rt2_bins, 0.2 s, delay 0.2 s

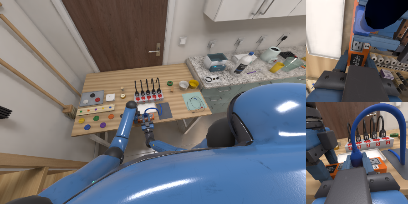R 477 -98 62, 99 -15 -1, -15 -99 1, 33. L 486 -9 35, 0 2 -100, -99 15 0, 50. Camera 94 -24 870, 51 -19 -84, -35 -94 0

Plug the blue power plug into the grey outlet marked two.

0 128 128 128 128 128 128 136 128 128 128 128 128 128 92
